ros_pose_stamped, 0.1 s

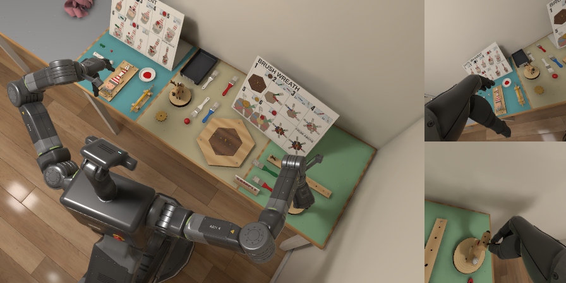R 322 -644 148, 4 0 -100, -65 -76 -3, 0, tips 15 38 125, 16 54 126, 7 44 66, -10 42 59, -22 40 54. L 417 200 372, 0 0 -100, -100 0 0, 96, tips 15 12 123, 21 -106 124, 4 -106 125, -13 -107 122, -28 -104 102. Base. Camera -53 -426 1419, 35 14 -93, 37 -93 0
right_pose: {position: {x: 0.3224, y: -0.6439, z: 0.1482}, orientation: {x: -0.937, y: 0.348, z: -0.018, w: 0.007}}
right_gripper: {position: 0.0000}
right_thumb: {thumb_x: 0.0152, thumb_y: 0.0379, thumb_z: 0.1252}
right_index: {index_x: 0.0164, index_y: 0.0544, index_z: 0.1264}
right_middle: {middle_x: 0.0065, middle_y: 0.0436, middle_z: 0.0661}
right_ring: {ring_x: -0.0098, ring_y: 0.0419, ring_z: 0.0585}
right_little: {little_x: -0.0217, little_y: 0.0403, little_z: 0.0535}
left_pose: {position: {x: 0.4171, y: 0.1997, z: 0.3716}, orientation: {x: -0.707, y: 0.707, z: 0.000, w: 0.001}}
left_gripper: {position: 0.0960}
left_thumb: {thumb_x: 0.0150, thumb_y: 0.0120, thumb_z: 0.1231}
left_index: {index_x: 0.0211, index_y: -0.1057, index_z: 0.1242}
left_middle: {middle_x: 0.0040, middle_y: -0.1062, middle_z: 0.1253}
left_ring: {ring_x: -0.0126, ring_y: -0.1069, ring_z: 0.1215}
left_little: {little_x: -0.0282, little_y: -0.1044, little_z: 0.1022}
base: {forward: 0.0000, left: 0.0000, turn_left: 0.000}

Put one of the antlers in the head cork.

right_pose: {position: {x: 0.3224, y: -0.6439, z: 0.1483}, orientation: {x: -0.937, y: 0.348, z: -0.018, w: 0.007}}
right_thumb: {thumb_x: 0.0152, thumb_y: 0.0359, thumb_z: 0.1247}
right_index: {index_x: 0.0159, index_y: 0.0580, index_z: 0.1264}
right_middle: {middle_x: 0.0065, middle_y: 0.0437, middle_z: 0.0660}
right_ring: {ring_x: -0.0099, ring_y: 0.0416, ring_z: 0.0587}
right_little: {little_x: -0.0213, little_y: 0.0398, little_z: 0.0542}
left_pose: {position: {x: 0.4170, y: 0.1996, z: 0.3716}, orientation: {x: -0.707, y: 0.707, z: 0.000, w: 0.001}}
